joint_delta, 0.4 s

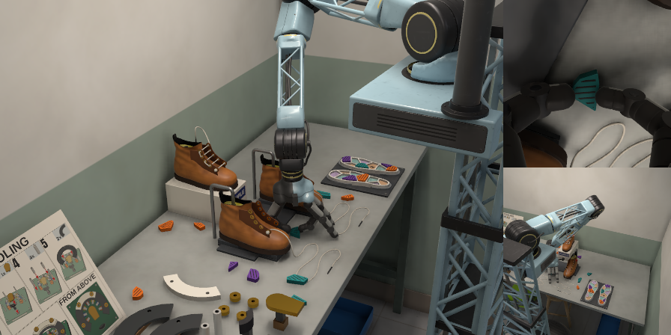R joints 25 83 33 131 53 -46 82, 390 84 13, -4 -3 -100, -82 -58 5, 19, tips 0 -24 158, 30 107 170, 0 18 160, -30 108 170. Torso joints 794. Camera -323 1329 945, 51 -74 -45, -83 -55 -3

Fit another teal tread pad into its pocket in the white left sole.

R548458452578416504462485t500502499i500501499m500496498r500500499
